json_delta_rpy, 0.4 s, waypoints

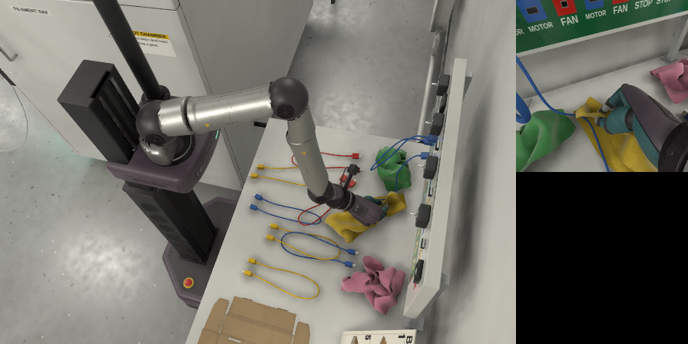R 659 97 26, 40 58 -71, 82 -57 -1, 0, tips 14 39 125, 16 53 126, 7 45 63, -10 43 56, -22 42 51. Base. Camera 635 -531 1276, -27 45 -85, 94 30 -14

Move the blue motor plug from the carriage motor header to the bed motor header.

{"arm": {"position": {"x": 2.9, "y": 13.1, "z": -8.9}, "rotation": {"roll": 0.0, "pitch": 0.1, "yaw": 6.5}, "grip": 0.01, "thumb": {"thumb_x": 4.7, "thumb_y": 30.6, "thumb_z": -14.8}, "index": {"index_x": 6.3, "index_y": -30.9, "index_z": -15.9}, "middle": {"middle_x": 0.0, "middle_y": -0.2, "middle_z": -0.3}, "ring": {"ring_x": -0.1, "ring_y": 0.3, "ring_z": -0.2}, "little": {"little_x": 0.6, "little_y": -0.8, "little_z": 0.3}}, "base": {"forward": 0.2, "left": 0.0, "turn_left": 0.0}}
